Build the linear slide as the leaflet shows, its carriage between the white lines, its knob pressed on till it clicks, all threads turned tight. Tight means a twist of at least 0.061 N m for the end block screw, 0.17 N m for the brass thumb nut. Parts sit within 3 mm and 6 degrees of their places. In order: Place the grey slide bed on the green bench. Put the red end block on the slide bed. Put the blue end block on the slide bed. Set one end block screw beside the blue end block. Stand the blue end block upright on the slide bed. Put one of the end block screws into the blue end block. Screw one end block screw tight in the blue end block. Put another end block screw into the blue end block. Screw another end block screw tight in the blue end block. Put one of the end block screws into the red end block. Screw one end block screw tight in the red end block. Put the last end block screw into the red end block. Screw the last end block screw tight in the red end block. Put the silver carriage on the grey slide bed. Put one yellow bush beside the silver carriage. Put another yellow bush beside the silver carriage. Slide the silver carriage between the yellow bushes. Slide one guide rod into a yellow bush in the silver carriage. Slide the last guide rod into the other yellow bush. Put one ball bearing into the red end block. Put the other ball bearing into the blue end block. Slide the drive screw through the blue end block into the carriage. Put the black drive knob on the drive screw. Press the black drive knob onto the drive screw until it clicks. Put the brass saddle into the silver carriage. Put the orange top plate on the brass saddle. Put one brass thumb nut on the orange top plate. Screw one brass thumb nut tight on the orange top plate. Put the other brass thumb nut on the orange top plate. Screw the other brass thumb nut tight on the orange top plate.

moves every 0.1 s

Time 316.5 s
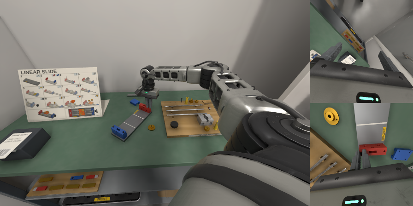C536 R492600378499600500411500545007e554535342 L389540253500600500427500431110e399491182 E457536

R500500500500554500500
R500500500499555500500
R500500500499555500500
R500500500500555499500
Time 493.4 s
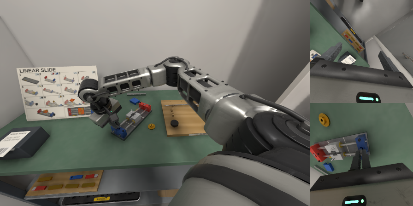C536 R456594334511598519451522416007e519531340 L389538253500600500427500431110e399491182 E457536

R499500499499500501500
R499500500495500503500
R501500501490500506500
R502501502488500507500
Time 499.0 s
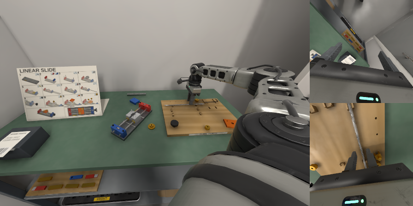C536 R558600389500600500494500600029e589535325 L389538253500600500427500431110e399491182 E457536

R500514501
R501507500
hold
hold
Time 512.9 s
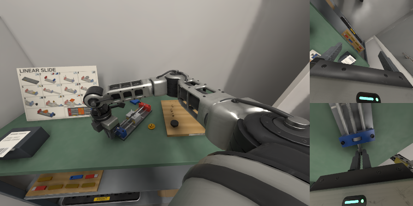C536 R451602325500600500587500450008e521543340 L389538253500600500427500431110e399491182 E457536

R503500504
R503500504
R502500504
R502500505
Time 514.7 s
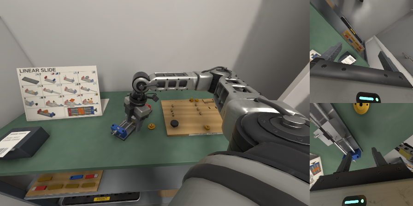C536 R478591333473596493568514428061e565540339 L389538253500600500427500431110e399491182 E457536

R547498512492513511500
R547498511491513511500
R548498512491513511500
R548499512491512511500
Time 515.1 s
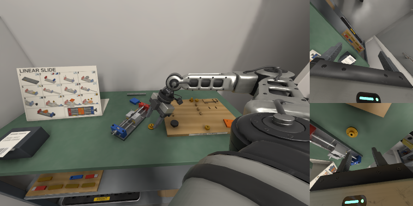C536 R499590338455589489549514414061e592534323 L389538253500600500427500431110e399491182 E457536

R548499512490512511500e537487457
R548500512489511511500
R546501512489511511500
R543504510489510510500
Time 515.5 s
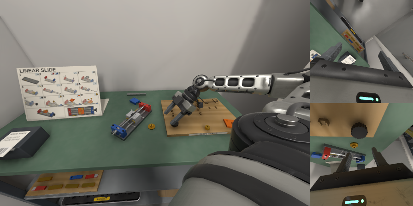C536 R520590344439578485531507405061e605528305 L389538253500600500427500431110e399491182 E457536

R536505508490508509500
R520504505494504505500
R506502502
hold
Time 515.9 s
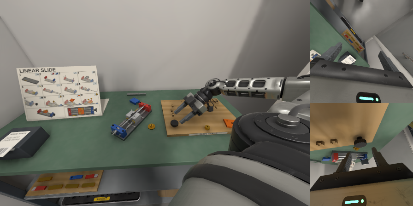C536 R530592346431570483524500403061e607528301 L389538253500600500427500431110e399491182 E457536

hold
R496509499
R493518498
R492520498
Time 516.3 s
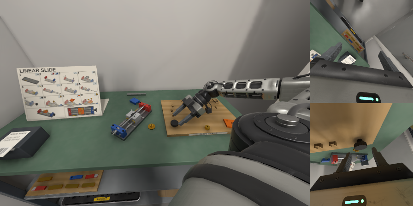C536 R528596346431571483524500403061e607528303 L389538253500600500427500431110e399491182 E457536

R493518498
R495514498
R496509499
R498505500
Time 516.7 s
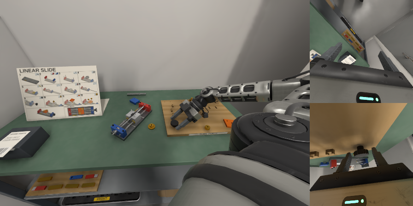C536 R526602345431571483524500403061e605529306 L389538253500600500427500431110e399491182 E457536

hold
hold
R500499500500500500460
R500499500500500500460
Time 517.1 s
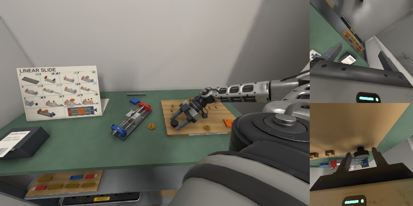C536 R526602345431571483524500403059e605529306 L389538253500600500427500431110e399491182 E457536

R500500500500500500460
R500500500500500500490
R500500500500500500490
R500500500500500500490
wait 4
R496488501504500498500e504500493
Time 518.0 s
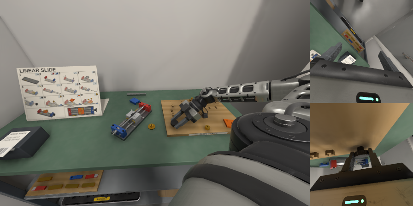C536 R526602345431571483524500403040e605529306 L389538253500600500427500431110e399491182 E457536

R491476501509499495500
R478474499514497490500
R464478498517495487500
R454484496519494486500
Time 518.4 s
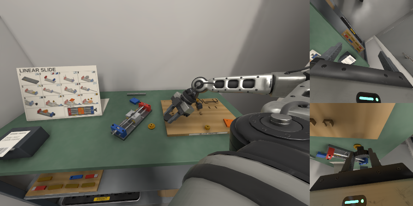C536 R514591345445583497531518407040e604527307 L389538253500600500427500431110e399490182 E457536

R453489493519494485500
R453492491519494485500
R454494490518494484500
R454496488517494483500e434523552
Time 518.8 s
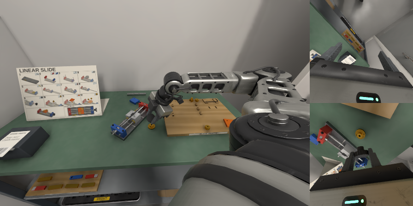C536 R493588340465592517546533418040e588535326 L389538253500600500427499431110e399490182 E457536

R454497486517494482500e420517548
R455498484516494481500e409514538
R456500481514493480500e405512525
R457502478513493480500e404506511
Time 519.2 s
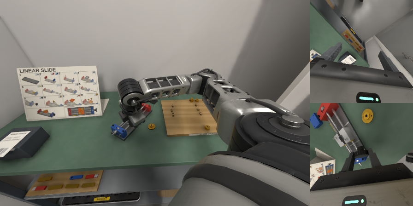C536 R474588332489593536564534431040e550542342 L389538253500600500427499431110e399490182 E457536

R457503477513493479500e405500498
R458505475512493478500e410492487
R459508475510493478500e414481475
R461513476509493478500e420477465
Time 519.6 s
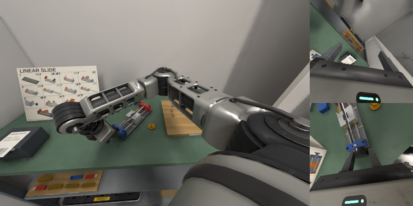C536 R456591322515584552579521443040e510539337 L389538253500600500427499431110e399491182 E457536

R465518479508494478500e429480458
R480525493507495479500e450491463
R494528507505496482500e469498473
R501520509502498489500e485500486
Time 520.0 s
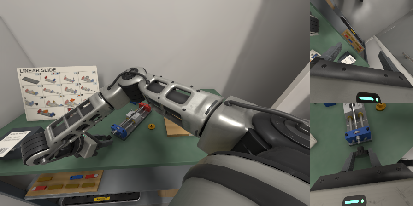C536 R448601321535571561586501449040e487534321 L389538253500600500427500431110e399491182 E457536

Re496500496
hold
hold
hold
R501500501
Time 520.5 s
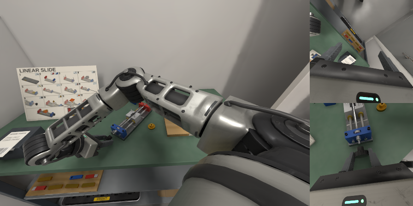C536 R449601321536571561586500449040e486533320 L389538253500600500427500431110e399490182 E457536

R503500503e500494500
R503499504e500491500
R502499503e499492499
R502500504
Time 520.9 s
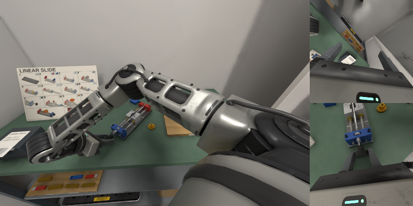C536 R449601322536571561586500450040e486531320 L389538253500600500427500431110e399491182 E457536

R503500504
R503500504
R502500504
R500500500500500500500
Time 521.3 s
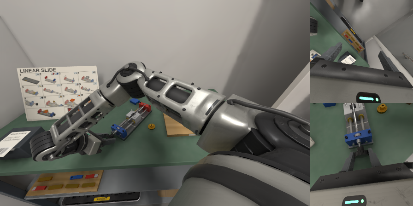C536 R450602323535571561586500450040e487530321 L389538253500600500427500431110e399491183 E457536

hold
hold
hold
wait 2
R500500501501500500500
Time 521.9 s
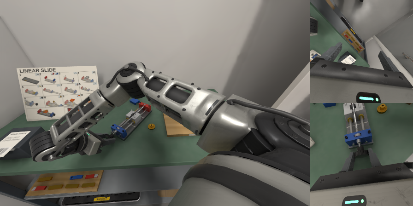C536 R450602323535571561586500450040e487530321 L389538253500600500427500431110e399491182 E457536

hold
R501500502
R501501501
hold
R500501502
R500500502
R500499502
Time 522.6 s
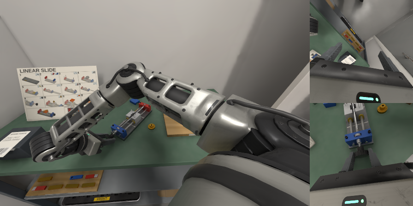C536 R450602323535571561586500450040e487530321 L389538253500600500427500431110e399491182 E457536

hold
R501498501
hold
hold
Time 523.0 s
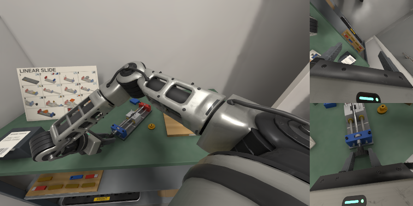C536 R450601323535571561586500450040e487530321 L389538253500600500427500431110e399491182 E457536

R501500500
R501501500
R500502500
hold
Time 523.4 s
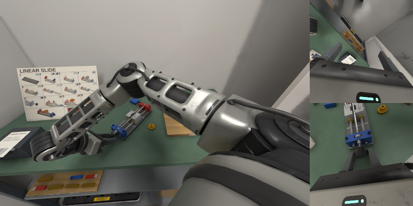C536 R450601324535570562586501450040e487530321 L389538253500600500427500431110e399491182 E457536

hold
R500502500
hold
R499501500
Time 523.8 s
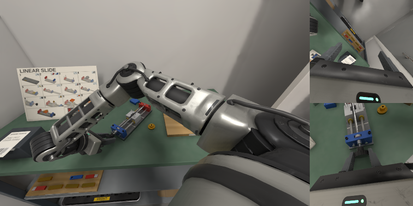C536 R450601324535570562586501450040e487530321 L389538253500600500427500431110e399491182 E457536

hold
R500501500
hold
hold
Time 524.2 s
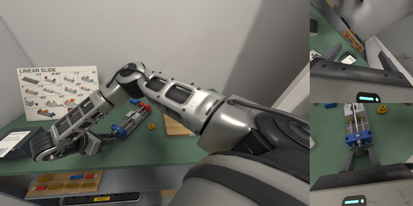C536 R450601324535570562586500450040e487530321 L389538253500600500427500431110e399491182 E457536

R500500500
R501500502
R502501503
R503501504
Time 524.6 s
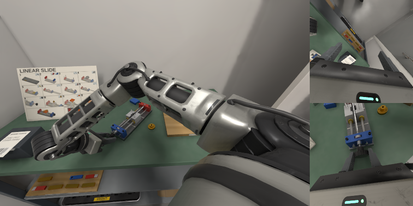C536 R451601324535570562586500450040e487530322 L389538253500600500427500431110e399491182 E457536

R503501504
R502501504
R502501504
hold
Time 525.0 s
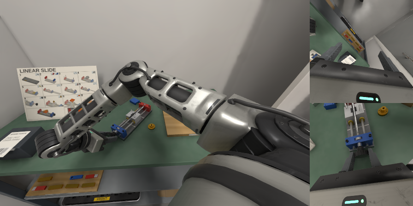C536 R452601326535570562586500450040e489530323 L389538253500600500427500431110e399491182 E457536

hold
hold
R501501501500500500511
hold
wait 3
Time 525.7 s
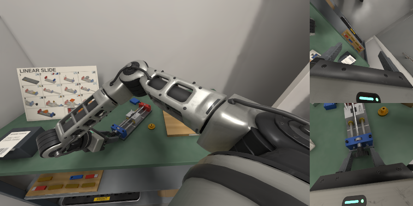C536 R452602326535570562587500450051e489530323 L389538253500600500427500431110e399491182 E457536

hold
hold
hold
R499490499
R498480497
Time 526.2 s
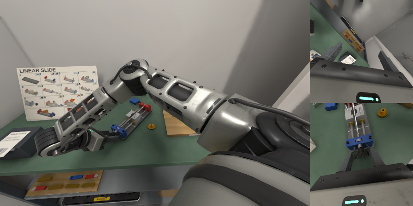C536 R452599326535570562587501450051e489529323 L389538253500600500427500431110e399491182 E457536

R497477496498499499500e501480498
R498479497496496498529e501476497
R500486499490489495500e507481503
R501493501483482491500
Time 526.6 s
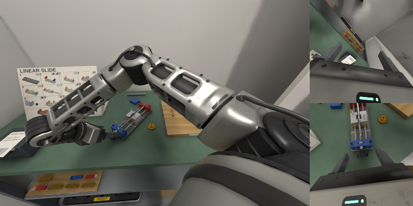C536 R451591325532575557592490461080e491520323 L389538253500600500427500431110e399491182 E457536

R502497503480478490500
R502498504480476491500
R502499503481475492500
R502500504481475493500
